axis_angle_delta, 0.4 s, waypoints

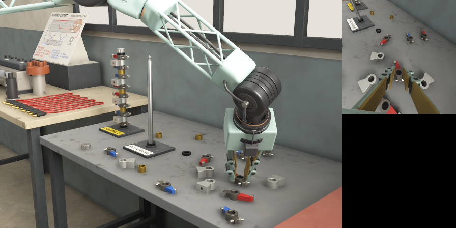R 607 -810 754, 40 41 -82, 72 -69 0, 28. Camera -299 -1497 1227, 66 71 -26, 73 -68 -1

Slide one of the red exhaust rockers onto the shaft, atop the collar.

position: 0.1 0.4 5.4; rotation: -0.15 -0.44 0.89 0.4; gripper: 1.9
